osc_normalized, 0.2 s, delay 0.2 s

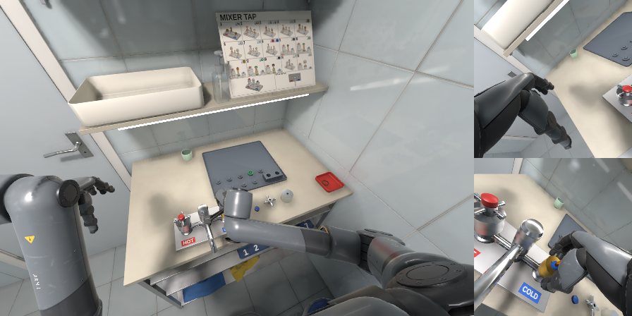R 482 -69 84, 0 0 -100, 99 10 0, 52, tips 17 13 124, 27 80 124, 6 81 124, -13 42 63. L 468 266 272, 0 0 -100, -100 0 0, 96, tips 17 13 122, 29 -106 123, 6 -107 125, -18 -107 121. Base. Camera 130 -23 682, 71 -19 -68, -26 -96 0

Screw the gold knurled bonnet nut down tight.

[-0.002, -0.003, -0.001, 0.001, 0.007, 0.611, -0.06, 0.000, 0.000, 0.000, 0.000, 0.000, 0.000, 0.000, 0.000, 0.000, 0.000, 0.000, 0.000, 0.000, 0.000, 0.000, 0.000, 0.000, 0.000, -1.00, 0.000, 0.000, 0.000, 0.000, 0.000, 0.000, 0.000, 0.000, 0.000, 0.000, 0.000, 0.000, 0.000, 0.000, 0.000]
